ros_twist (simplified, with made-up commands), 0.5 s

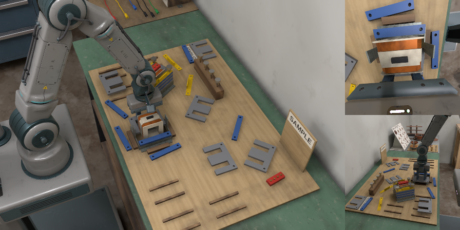R 414 43 50, 1 0 -100, -100 1 -1, 38. Base. Camera 143 -849 1138, 25 61 -76, 92 -39 -1

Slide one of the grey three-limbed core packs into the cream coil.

twist: {linear: {x: 0.001, y: -0.005, z: -0.001}, angular: {x: -0.01, y: 0.01, z: 0.01}}
gripper: {position: 0.000}
cmd_vel: {linear: {x: 0.000, y: 0.000}, angular: {z: 0.000}}
